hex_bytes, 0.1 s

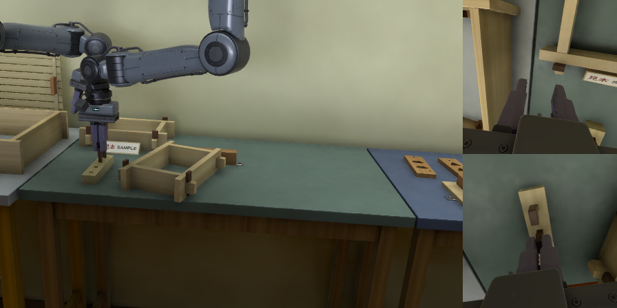R -333 412 1247, 0 100 0, 100 0 -4, 8. L -431 364 1423, -28 96 7, 95 28 -12, 34. Base. Camera 484, 2 31 95, 100 -6 0

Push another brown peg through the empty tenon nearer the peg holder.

8008007E0800800800FFF800800800800800800A2D800800800
